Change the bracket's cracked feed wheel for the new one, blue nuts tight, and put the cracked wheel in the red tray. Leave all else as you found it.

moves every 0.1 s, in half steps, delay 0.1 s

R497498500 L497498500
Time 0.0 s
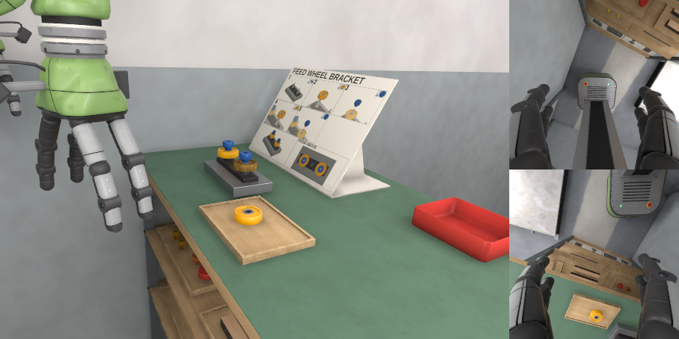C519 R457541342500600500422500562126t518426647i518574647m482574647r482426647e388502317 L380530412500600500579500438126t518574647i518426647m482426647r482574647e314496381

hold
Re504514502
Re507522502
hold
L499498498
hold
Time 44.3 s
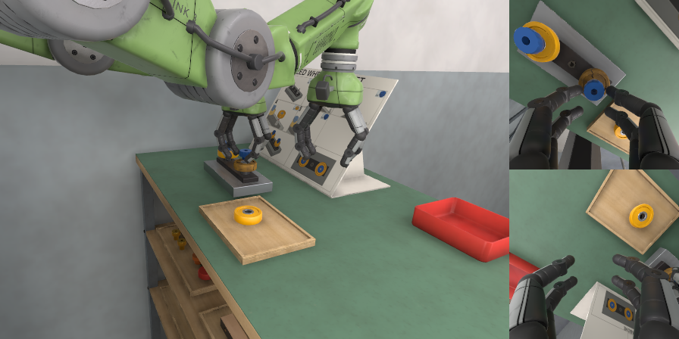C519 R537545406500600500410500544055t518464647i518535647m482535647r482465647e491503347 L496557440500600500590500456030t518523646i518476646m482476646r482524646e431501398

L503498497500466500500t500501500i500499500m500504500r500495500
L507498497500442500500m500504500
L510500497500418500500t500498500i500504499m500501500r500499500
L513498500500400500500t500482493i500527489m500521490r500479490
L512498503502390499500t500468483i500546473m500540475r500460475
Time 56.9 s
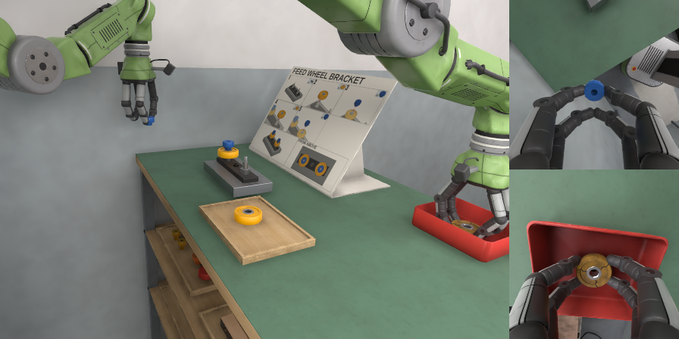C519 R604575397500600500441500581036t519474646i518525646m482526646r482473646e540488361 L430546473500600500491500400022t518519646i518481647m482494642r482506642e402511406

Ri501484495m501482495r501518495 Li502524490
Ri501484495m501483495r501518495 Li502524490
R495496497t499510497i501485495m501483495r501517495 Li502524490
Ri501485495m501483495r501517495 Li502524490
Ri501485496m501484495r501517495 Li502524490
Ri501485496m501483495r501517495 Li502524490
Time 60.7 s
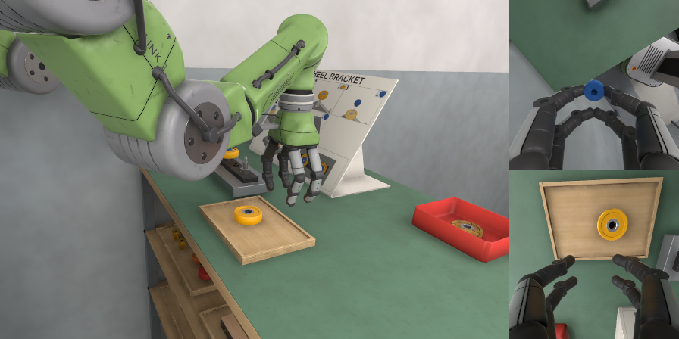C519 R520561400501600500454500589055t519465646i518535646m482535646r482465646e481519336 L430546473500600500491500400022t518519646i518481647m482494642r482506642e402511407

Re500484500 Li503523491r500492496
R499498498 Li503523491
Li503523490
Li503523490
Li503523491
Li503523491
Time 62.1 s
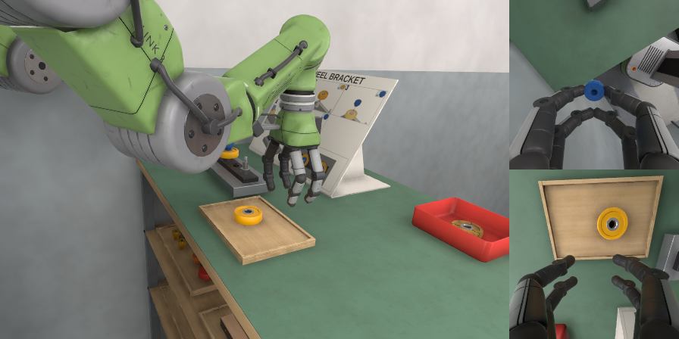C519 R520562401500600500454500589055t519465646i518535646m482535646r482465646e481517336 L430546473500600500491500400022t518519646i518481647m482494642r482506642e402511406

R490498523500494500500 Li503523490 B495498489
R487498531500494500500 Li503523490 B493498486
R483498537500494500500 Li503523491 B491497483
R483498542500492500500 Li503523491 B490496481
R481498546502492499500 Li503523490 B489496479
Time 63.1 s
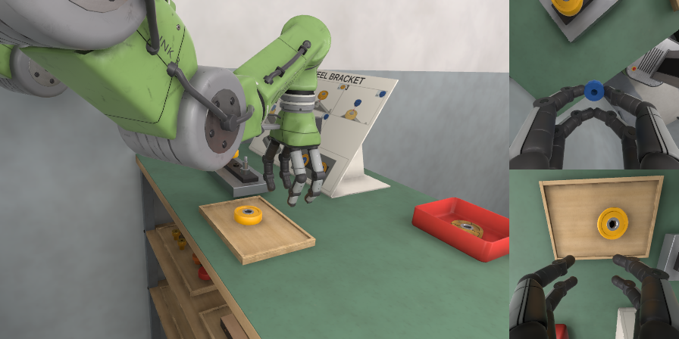C519 R520562400500600500454500589055t519465646i518535646m482535646r482465646e485516334 L445546462500600500480500402022t518519646i518481647m482494642r482506642e409511399

R493498516 Li503523491 B496499491
R496498508501498502500 Li503523491 B498500496
Li503523490
Li503523490
R499498498 Li503523491
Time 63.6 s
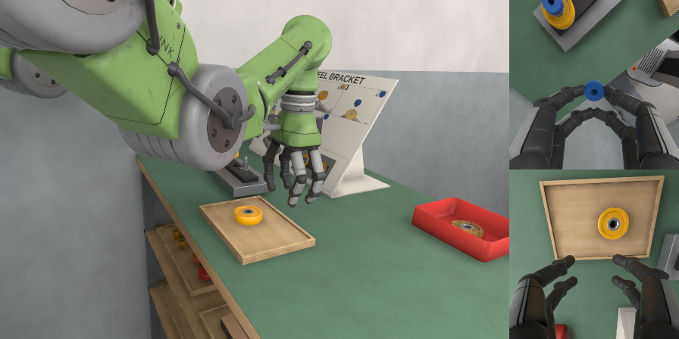C519 R520562400500600500454500589055t519465646i518535646m482535646r482465646e485515333 L449546459500600500477500403022t518519646i518481647m482494642r482506642e411511398

Li503523491
Li503523490
Li503523490
Li503523491
Li503523491
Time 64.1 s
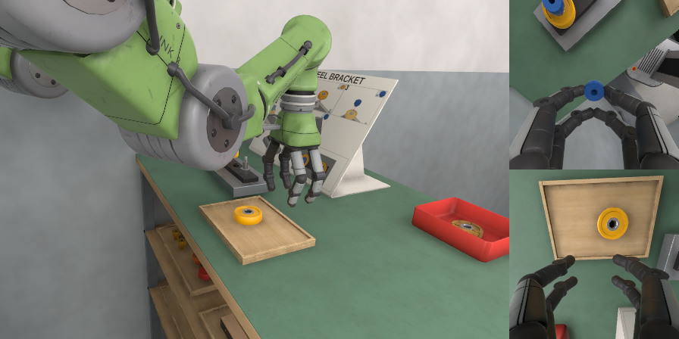C519 R520561400500600500454500589055t519465646i518535646m482535646r482465646e485515333 L448546459500600500477500403022t518519646i518481647m482494642r482506642e411511398

Li503523491
Li503523490
R483498498 Li503523490
R462498500 Li503523491
R440500502 Li503523491
R426500503 Li503523491
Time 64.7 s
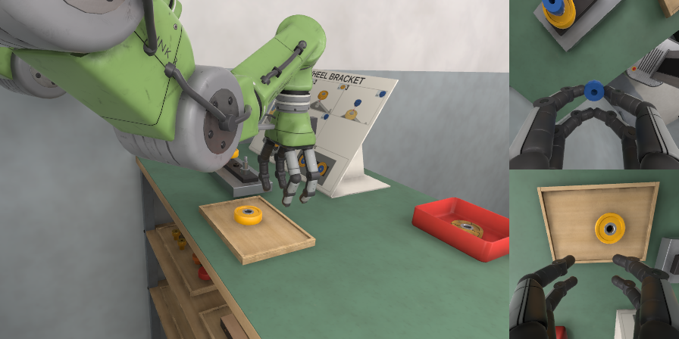C519 R517562400500600500454500589055t519465646i518535646m482535646r482465646e484516332 L449546459500600500477500403022t518519646i518481647m482494642r482506642e411511398

R429500501 Li503523490
R446498500 Li503523490
R470500501 Li503523491
R490500500 Li503523491
Li503523491
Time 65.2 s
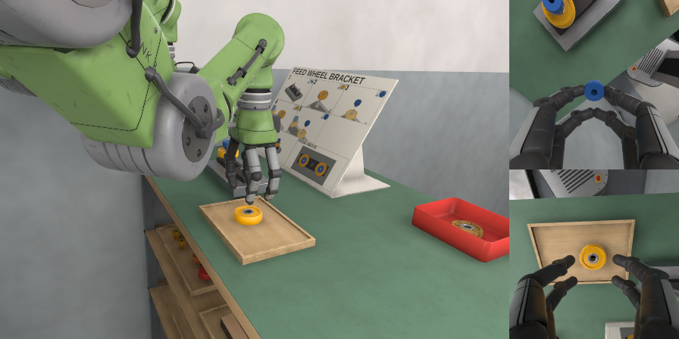C519 R501562401500600500454500589055t519465646i518535646m482535646r482465646e479517329 L448546459501600500477500403022t518519646i518481647m482494642r482506642e411511398

R500498497 Li503523490
Li503523490
Li503523491
R499504498 Li503523491
R500518497 Li503523491
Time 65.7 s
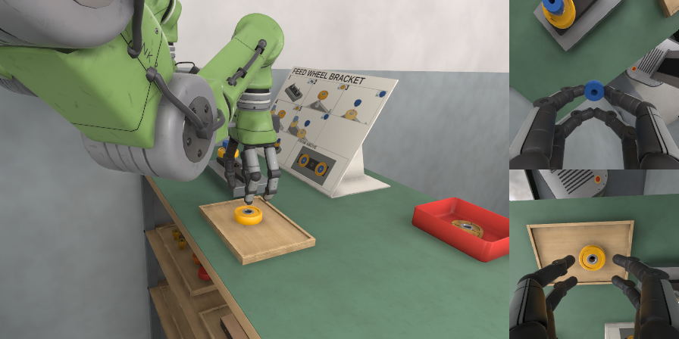C519 R501562401500600500454500589055t519465646i518535646m482535646r482465646e479517329 L448546459500600500477500403022t518519646i518481647m482494642r482506642e411511398

R499534496 Li503523490
R499542496 Li503523490
R499540496 Li503523491
R499530496 Li503523491
R499520496 Li503523491
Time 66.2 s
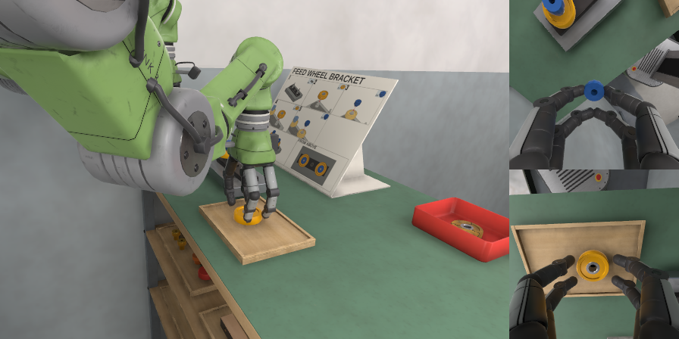C519 R501571401500600500454500589055t519465646i518535646m482535646r482465646e478520328 L448546459500600500477500403022t518519646i518481647m482494642r482506642e411511398

Li503523490
Li503523490
Li503523491
Li503523491
Li503523491
Li503523490
Rt500504500i500496500m500496500r500504500 Li503523490
R499500498500498500500t500505500i500495500m500495500r500505500 Li503523491
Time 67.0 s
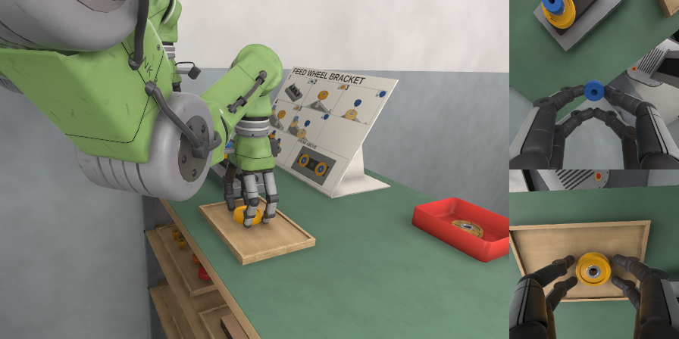C519 R501573400500600500454500589054t519465646i518535646m482535646r482465646e478521327 L448546459500600500477500403022t518519646i518481647m482494642r482506642e411511398

R500502500t500505500 Li503523491
R500502500500498500500t500505500i500495500m500495500r500505500 Li503523491
R500500497t500505500i500495500m500495500r500505500 Li503523490
Rt500501500i500498500m500498500r500502500 Li503523490
Rt500512497i500482495m500482495r500518495 Li503523491
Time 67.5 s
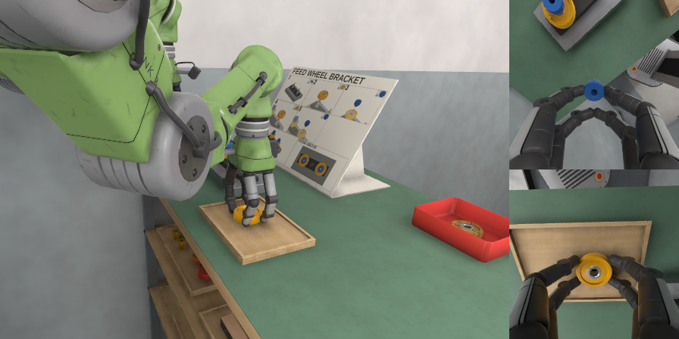C519 R501573401500600500453500588040t519473647i518528646m482529647r482472647e478521327 L448546459500600500477500403022t518519646i518481647m482494642r482506642e411511398

Rt500524491i500466486m500466486r500533486 Li503523491
R499494498t500527489i500463483m500463483r500537483 Li503523491
R499480498t499521492i500470488m500470488r500531488 Li503523490
R500462500500498500500t499516494i500476491m500476491r500525491 Li503523490
R498442504500494500500t499513496i500480494m500480494r500520494 Li503523491
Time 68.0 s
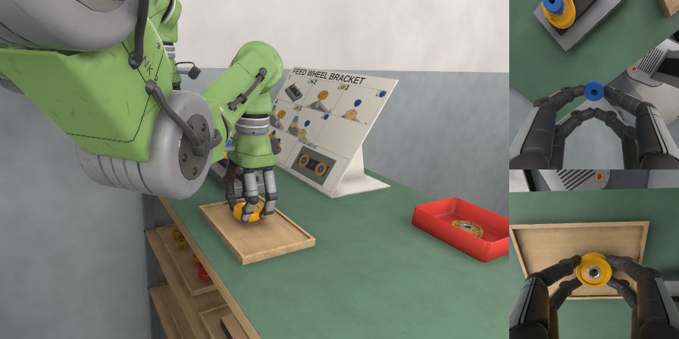C519 R501571400500600500452500588035t519475646i518525646m482525646r482475646e478521327 L448546459500600500477500403022t518519646i518481647m482494642r482506642e411511398

R496436511500482500500t499511497i500483495m500483495r500517495 Li503523491
R495450517499456498500t499511497i500484495m500484495r500517495 Li503523491
R496470521499432498500t499510497i500485496m500485496r500516496 Li503523490
R494482525500422500500t500510497i500486496m500486496r500515496 Li503523490
R494484528500422500500t500509497i500487496m500487496r500514496 Li503523491
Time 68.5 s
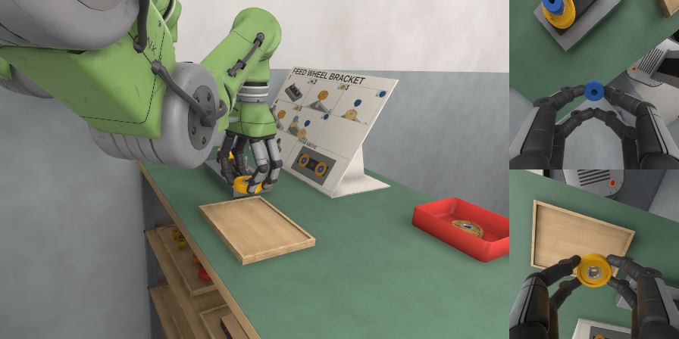C519 R501559405500600500423500564036t519474646i518526646m482526646r482474646e479515332 L448546459500600500477500403022t518519646i518481647m482494642r482506642e411511398

R494484528500422500500 Li503523491
R494484528500420500500 Li503523491
R493486529500420500500t499510497i500486496m500486496r500515496 Li503523490
R493486529500420500500t499511497i500485496m500485496r500516495 Li503523490
R494488528500422500500 Li503523491
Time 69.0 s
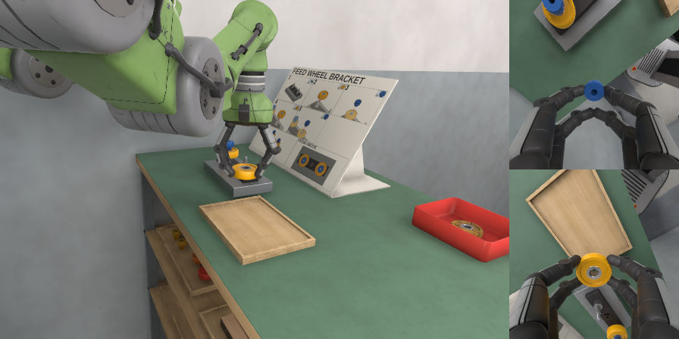C519 R499556413500600500400500496036t519474646i518526646m482526646r482474646e480510339 L448546459500600500477500403022t518519646i518481647m482494642r482506642e411511398

R493488529501422502500 Li503523491
R494490531503420500500 Li503523490
R495490529502420499500 Li503523490
R495490529502422499500e501472527 Li503523491
R493492529500422500500 Li503523491
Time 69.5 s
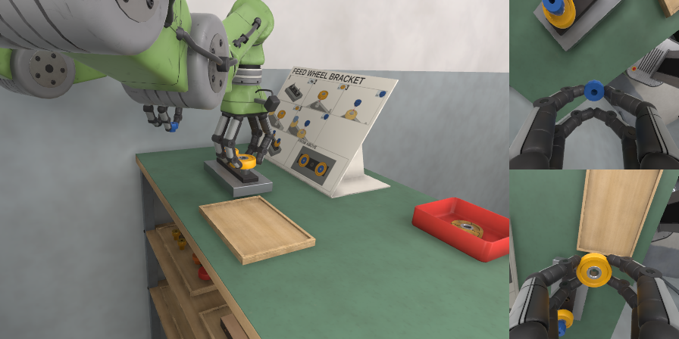C519 R497553422500600500429500430036t519474646i518526646m482526646r482474646e481504346 L448546459500600500477500403022t518519646i518481647m482494642r482506642e411511398

R493494529501422502500 Li503523490
R493494529501422502500t500510497i500486496m500486496r500515496 Li503523490
R494494531502420499500 Li503523491
R494494531502420499500 Li503523491
R494496531503422500500 Li504523490
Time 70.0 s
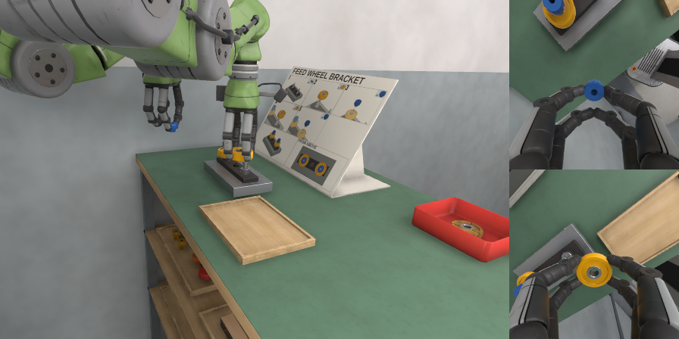C519 R496552430500600499494499400036t519474646i518526646m482526646r482474646e481497354 L448546459500600500477500403022t518519646i518481647m482494642r482506642e411511397

R494496531501422502500 Li504523490
R494498528500424500500 Li504523491
R494496525502432499500 Li504523491
R495498519503448500500 Li504523491
R497498512503466500500 Li504523490
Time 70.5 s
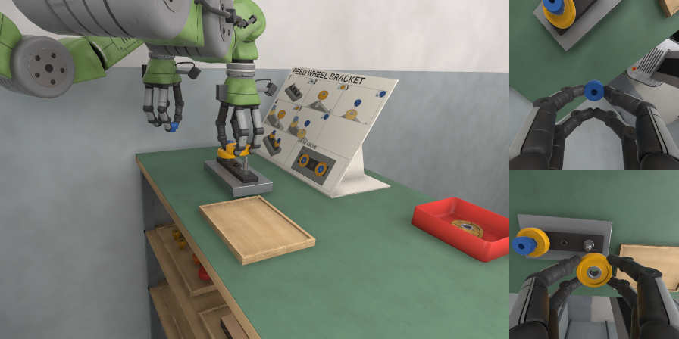C519 R494552439500600499558499419036t519474646i518526646m482526646r482474646e481491362 L448546459500600500477500403022t518519646i518481647m482494642r482506642e411511397

R500498503500482500500 Li504523490
Li504523491
Li504523491
Li504523490
Li504523490
Li504523491
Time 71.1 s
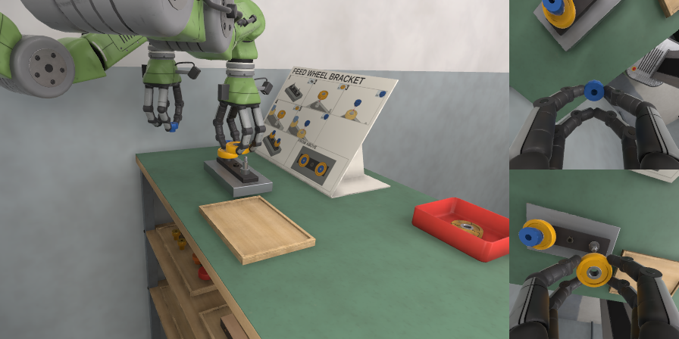C519 R494552440500600500567500426036t519474646i518526646m482526646r482474646e481490364 L448546459501600500477500403022t518519646i518481647m482494642r482506642e411511397

R499498496 Li504523491
Li504523491
Li504523490
Li504523490
Li504523491
Li504523491
Li504523490
Li504523490
Li504523491
Li504523491
Li504523490
R507502502 Li504523490
R516508510 Li504523491
R521514514 Li504523491
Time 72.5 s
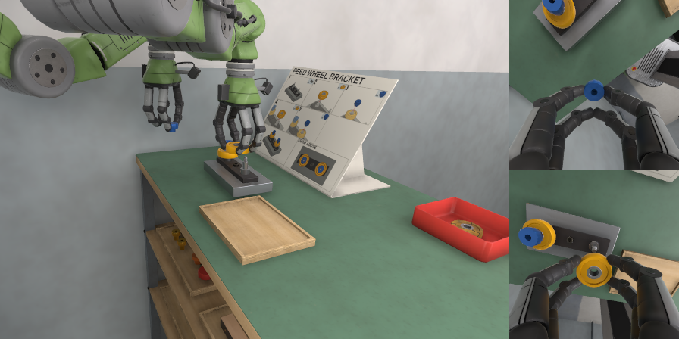C519 R494552440500600500567500426036t519474646i518526646m482526646r482474646e481490364 L448546459501600500477500403022t518519646i518481647m482494642r482506642e411511397

R523520515 Li504523490
R514520512 Li504523490
R505520503 Li504523491
R500514497 Li504523491
Li504523490
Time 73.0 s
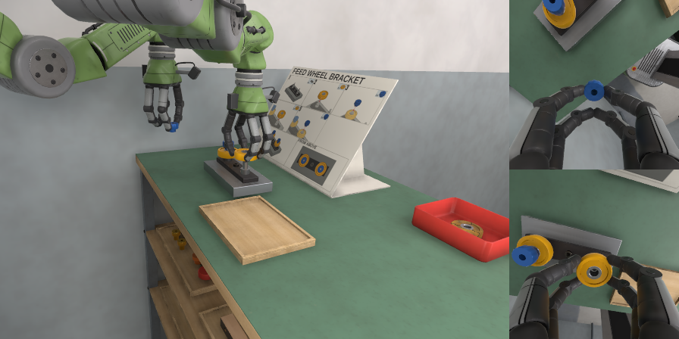C519 R499558444500600499567499426036t519474646i518526646m482526646r482474646e484489368 L448546460500600500477500403022t518519646i518481647m482494642r482506642e411511397

R499498496503500500500 Li504523490
R499498496 Li504523491
Li504523491
Li504523490
Li504523490
R500498497 Li504523491
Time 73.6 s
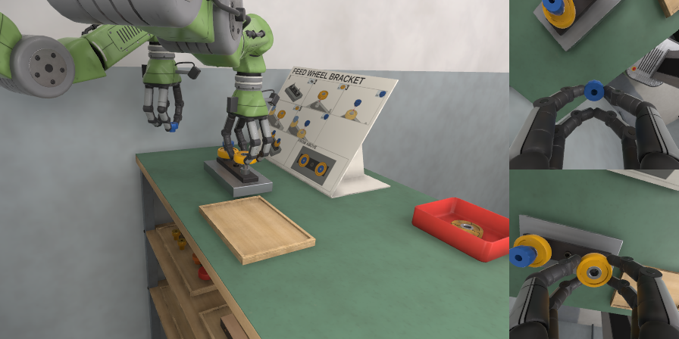C519 R498559444500600500567500426036t519474646i518526646m482526646r482474646e483490367 L448546459500600500477500403022t518519646i518481647m482494642r482506642e411511397

R500502497 Li504523491
R500506497 Li504523490
R500508497i501486496m501485496r501515496 Li504523490
R500508497i501486496m501485496r501515496 Li504523491
R500508497i501486496m501486496r501515496 Li504523491
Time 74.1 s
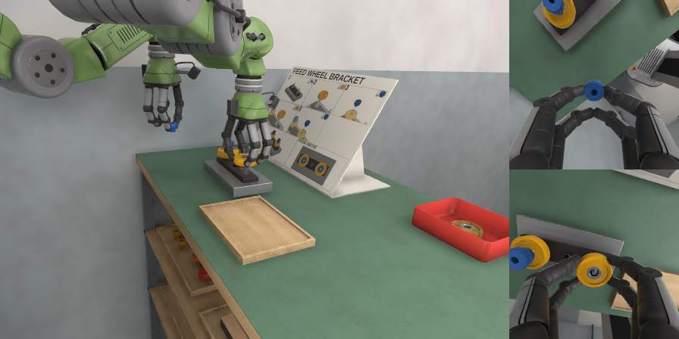C519 R499560444500600500567500426036t519474646i518526646m482526646r482474646e484491368 L448546459501600500477500403022t518519646i518481647m482494642r482506642e411511397

R500508497i501486496m501486496r501515496 Li504523490
R500508497i501486496m501486496r501515496 Li504523490
R500508497i501486496m501486496r501515496 Li504523491
R500508497i501486496m501486496r501515496 Li504523491
Ri501486496m501486496r501515496 Li504523490
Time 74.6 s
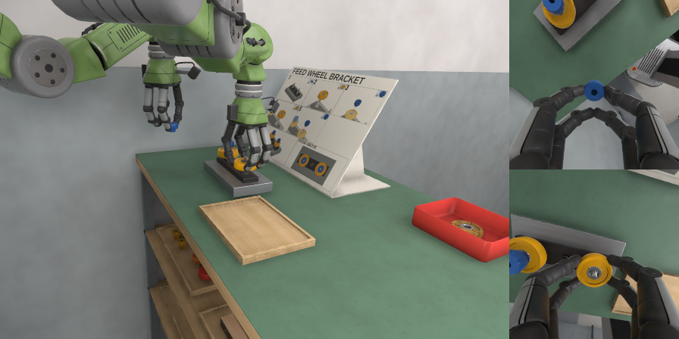C519 R499563444500600500567500426036t519474646i518526646m482526646r482474646e484491368 L448546459501600500477500403022t518519646i518481647m482494642r482506642e411511397

R499500496i501486496m501486496r501515496 Li504523490
Ri501486496m501485496r501515496 Li504523491
Ri501486496m501485496r501515496 Li504523491
Rt499509498i501486496m501486496r501514496 Li504523491
Rt499504499i501493498m501493498r501507498 Li504523490
R500500497500502500500t501500500i500500501m500500501r500500501 Li504523490
Rt500499500i500501500m500501500r500499500 Li504523491
R500502497500502500500t500499500i500502500m500502500r500499500 Li504523491
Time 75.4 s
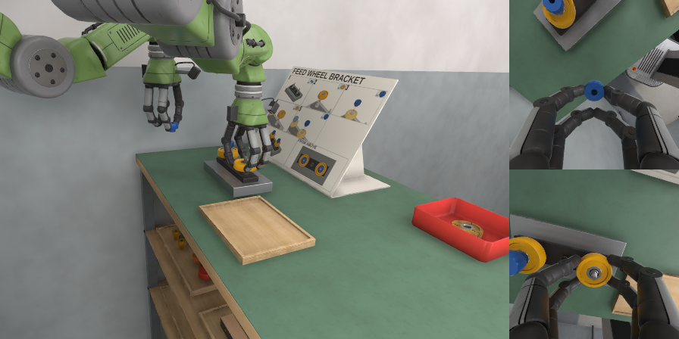C519 R499563444500600500567500425037t519473646i518527646m482527646r482473646e484492368 L448546459501600500477500403022t518519646i518481647m482494642r482506642e411511397

Rt500498500i500502500m500502500r500498500 Li504523490
R500498497t500497500i500503500m500503500r500497500 Li504523490
R500486497t500492500i500507500m500506500r500492500 Li504523491
R500472497t499494500i500506500m500506500r500494500 Li504523491
R502454490 L511498491i504523490
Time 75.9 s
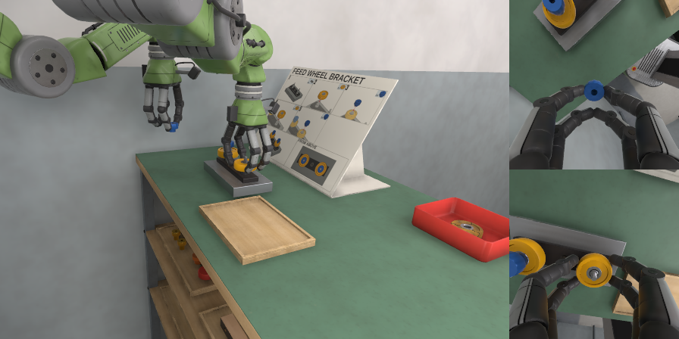C519 R499563444500600500566500425047t519469646i518531646m482531646r482469647e484492368 L448546460501600500477500403022t518519646i518481647m482494642r482506642e411511397

R509436480 L530500486i504523490
R525440454 L553502480501498502500i504523491
R544462427e512500444 L571504474i504523491
R556482406 L585506468500496500500i504523490
R559488401497498500500 L591506466i504523490
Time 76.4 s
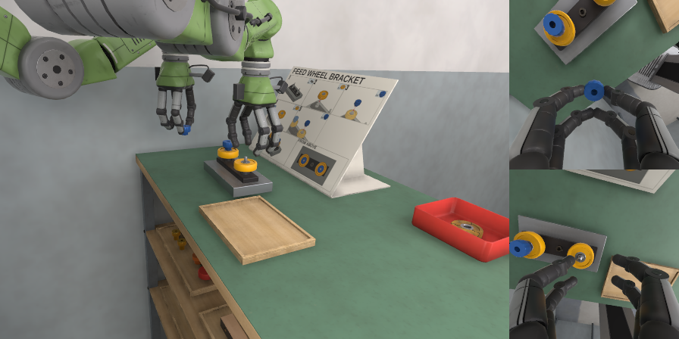C519 R503550435500600501566501425054t518465646i518535646m482535646r482465646e485491359 L459547456500600500478500402022t518519646i518481647m482494642r482506642e416511398

R558488402 L591506466502498499500i504523491
R556488404 L589504467502496499500i504523491
R553488406 L586504470500496497500i504523490
R550490409 L580504472i504523490
R543492422e503508456 L565504476500498497500i504523491
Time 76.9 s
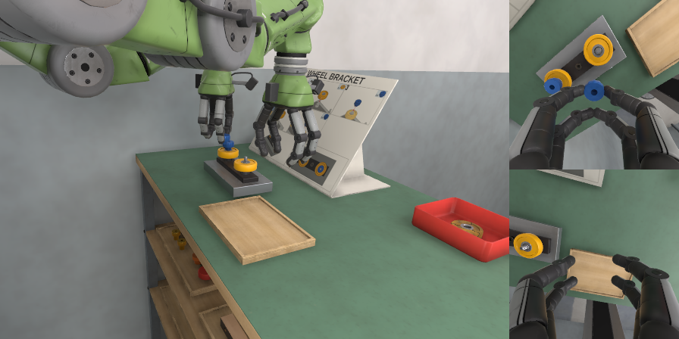C519 R519547410500600501567501425054t518465646i518535646m482535646r482465646e486493340 L483549448499600500481500402022t518519646i518481647m482494642r482506642e429509398

R532494441 L547502482i504523491
R518494465 L525502490i504523490
R507496487 Li504523490
Li504523491
Li504523491
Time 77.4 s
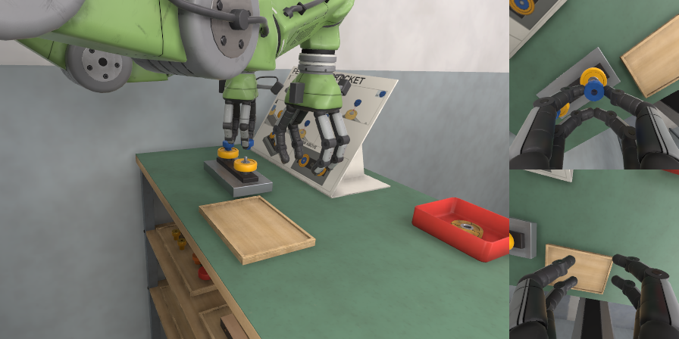C519 R526546398500600501567500425054t518465646i518535646m482535646r482465646e486494332 L494550444500600500482500402022t518519646i518481647m482494642r482506642e436508398

R496498498500498500500 Li504523490
Li504523490
R499498498500500500500 Li504523491
Li504523491
Li504523490
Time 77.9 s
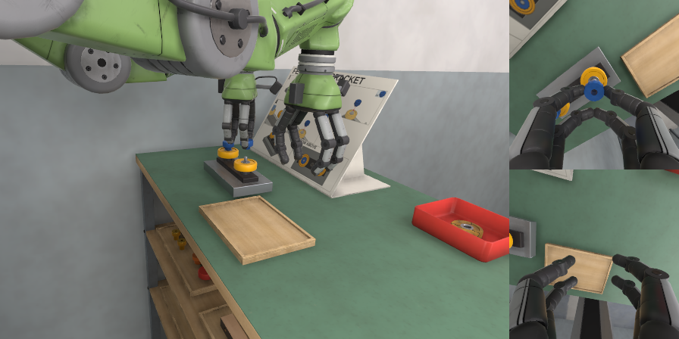C519 R526546398500600500567500426054t518465646i518535646m482535646r482465646e486494332 L494550444500600500482500402022t518519646i518481647m482494642r482506642e435508398

Li504523490
Li504523490
Li504523491
Li504523491
Li504523490
Li504523490
Li504523490
Li504523491
L496500498i504523491
L496508498500496500500i504523490
L496516498500492500500i504523490
L497516500500490500500i504523490
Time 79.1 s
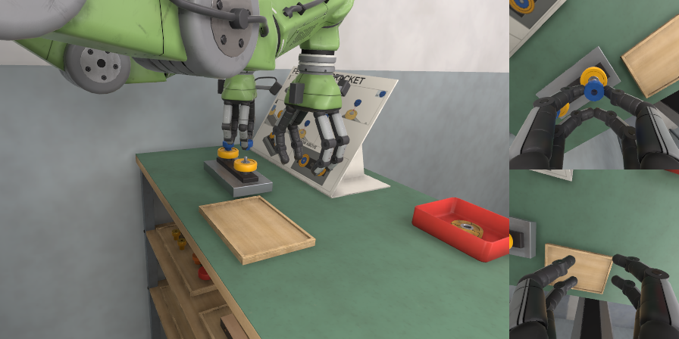C519 R526546398500600500567500426054t518465646i518535646m482535646r482465646e486494332 L494551444500600500483500401022t518519646i518481647m482494642r482506642e435508398

L499512498502492499500i504523491
L497510497i504523491
L496508498500498500500i504523490
L497506500i504523490
L499504498i504523490
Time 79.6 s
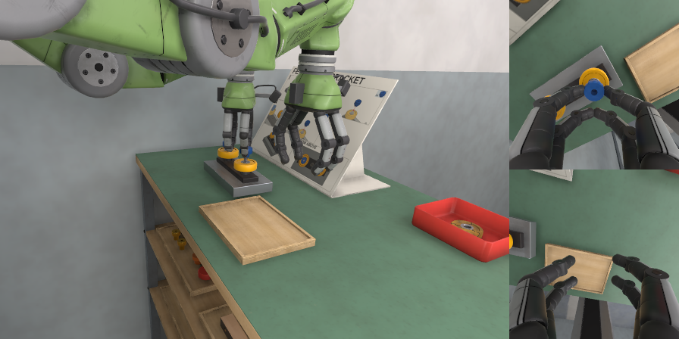C519 R526546398500600500567500426054t518465646i518535646m482535646r482465646e486494332 L494555444500600500489500401022t518519646i518481647m482494642r482506642e434509398

L499504498i504523491
L497504500500502500500i504523491
L497502500500510500500i504523490
L498498501502524499500i504523491
L501500507500548500500t499483493i504523491
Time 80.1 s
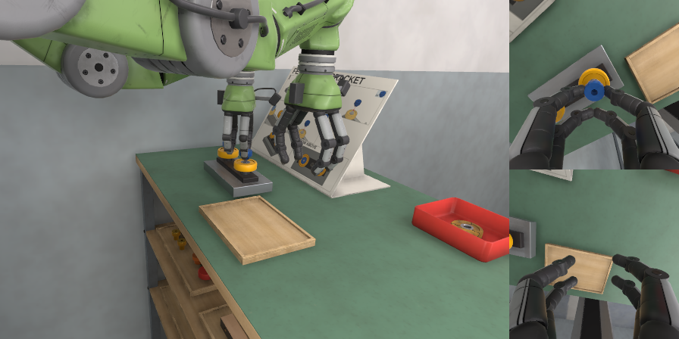C519 R526546398500600500567500426054t518465646i518535646m482535646r482465646e486494332 L494556445500600500486500401022t518519647i518481647m482494642r482506642e434510398

L503498510500572500500i504523490
L506498511500594500500i504523491
L510498512500608500500i504523490
L512498511500614500500i504523490
L513498507500614500500i504523491r500491496
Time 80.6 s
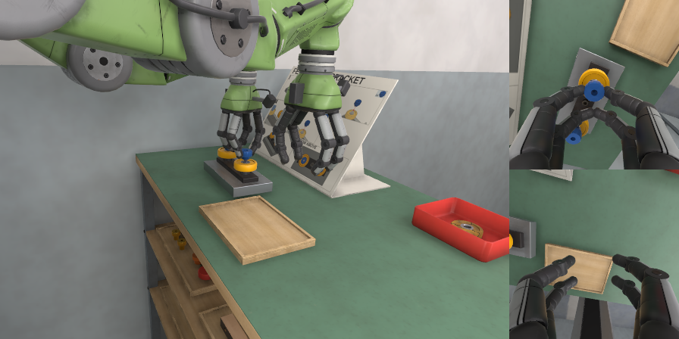C519 R526546398500600500567500426054t518465646i518535646m482535646r482465646e486494332 L495556447500600500425500434022t517519647i518481647m482494642r482506642e436507400

L515498503502614499500t501482493i504523491
L516498500502614499500i504524491
L517498496500614500500i504523491
L517498492500614500500i504523490
L514498489500614500500i504523491r500492496
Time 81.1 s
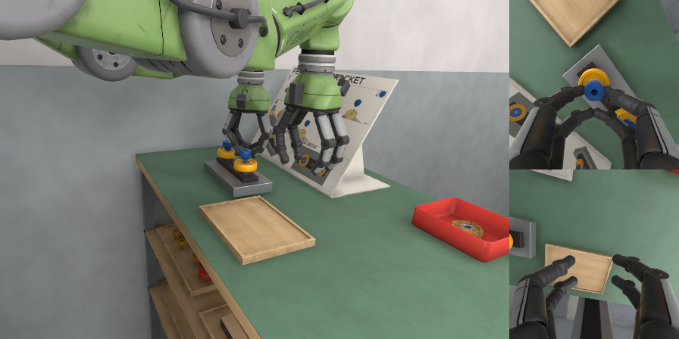C519 R526546398500600500567500426054t518465646i518535646m482535646r482465646e486494332 L500557448500600500405500533022t518519647i518481647m482494642r482506642e439503401

L512498486500614500500t499483493i504522491m500507497
L509498482500616500500i504522491
L505498481500616500500i504522491r500493496
L499498480500614500500i504521492
L497498480500614500500t500484494i504521492m500507497r500493497
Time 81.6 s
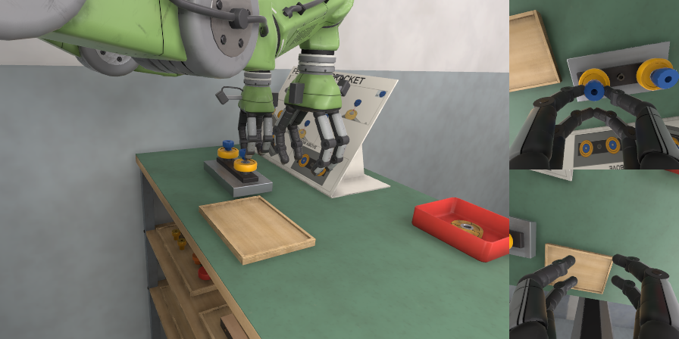C519 R526546398500600500567500426054t518465646i518535646m482535646r482465646e486494332 L503557445500600500483500598022t518519647i518481647m482494642r482506642e441501399

L495498481500614500500i504522492
L491498482499614498500i504522491
L485498484499616498500i504522491
L484498487500616500500i504521492m500506497r500494497
L482498491500614500500t500485494i504520492m500505497
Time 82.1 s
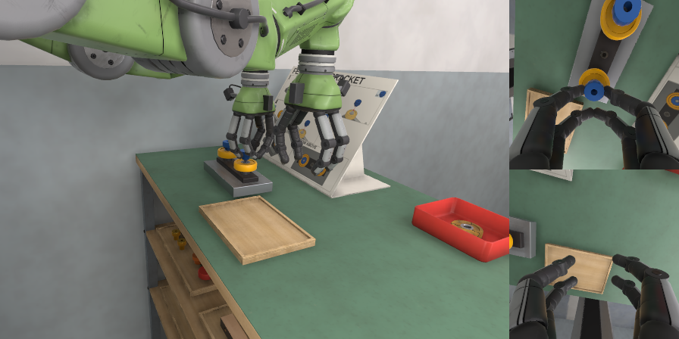C519 R526546398500600500567500426054t518465646i518535646m482535646r482465646e486494332 L501556440500600500577500563022t518519647i518481647m482494642r482506642e438503396

L479498493500614500500i504520493m500504498r500495498
L480498498500616500500t500486495i504519493r500496498
L480498501500616500500i504519493
L481498505500614500500i504520493
L482498509500614500500i504519493
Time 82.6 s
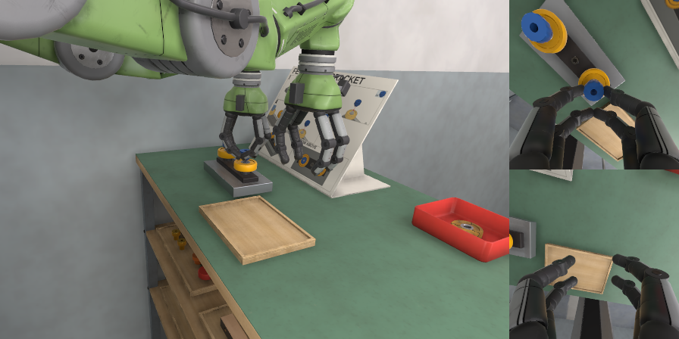C519 R526546398500600500567500426054t518465646i518535646m482535646r482465646e486494332 L497557440500600500593500463022t518518647i518480647m482493642r482506642e434502394

L484498513500614500500t500487495i504519493m500504499
L488498514500608500500i504518493m500503499r500497498
L492498509500568500500i503518494
L497498503500526500500i503517494m500503499r500497499
Lt500487495i503518494
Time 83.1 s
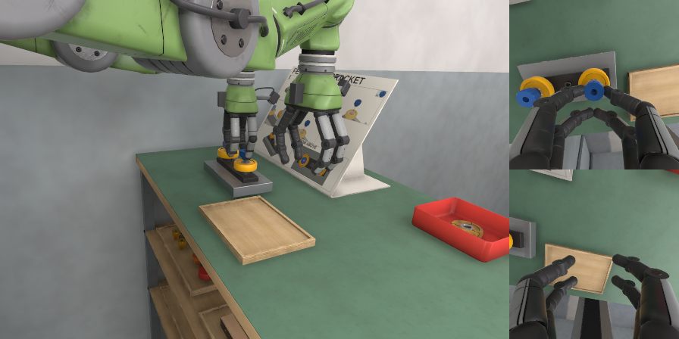C519 R526546398500600500567500426054t518465646i518535646m482535646r482465646e486494332 L494557443500600500527500404023t518519647i518480647m482493643r482506642e433500395

Li503518494
Lt500490497i503514496r500497499
L499498498500496500500t500497499i501505499m500501500r500499500
L499498498500490500500t500501500i500499500m500499500r500501500
L501498494500468500500t500501500i500499500m500499500r500501500
